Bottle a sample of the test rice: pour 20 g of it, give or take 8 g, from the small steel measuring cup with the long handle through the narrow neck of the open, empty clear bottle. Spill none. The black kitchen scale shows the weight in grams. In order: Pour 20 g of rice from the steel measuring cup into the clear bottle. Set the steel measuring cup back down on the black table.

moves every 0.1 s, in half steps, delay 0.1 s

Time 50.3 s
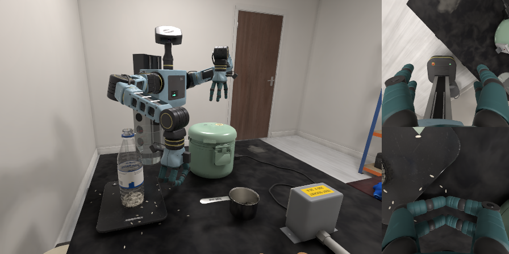C516 R487590389500600501543500590000t519494610i519507610m481506610r481493610e432517439 L535534510500600500454500411112t519566631i519434631m481434631r481566631e552497583

R513452500t500459515i500543516m500543516r500457516
R519434497i500531507
R523418496t500488500i500515501m500515501r500485501
R523408496t500496500i500505500
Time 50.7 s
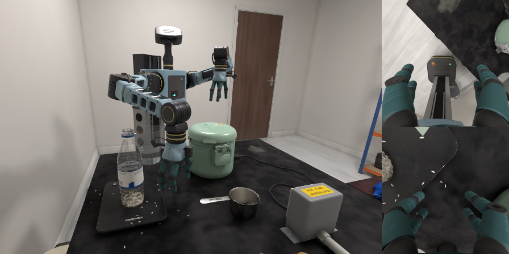C516 R490582389500600501543500590083t519450631i519549631m481549631r481451631e433516439 L535534510500600500454500411112t519566631i519434631m481434631r481566631e552497583

R523402496t500499500
R519398497t500501500m500501500r500501500e525470502
R513394497t500501500m500499500r500501500e528464502
R510392499
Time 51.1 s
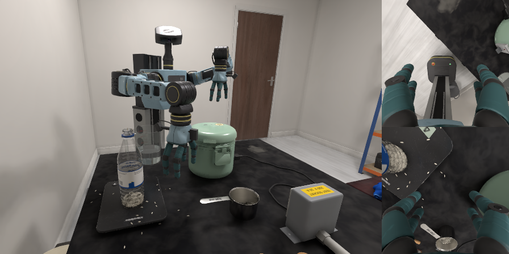C516 R493569388500600501543500590088t519448631i519552631m481552631r481448631e436513439 L535534510500600500454500411112t519566631i519434631m481434631r481566631e552497583

R507390499
R507396499
R506404500
R504424502
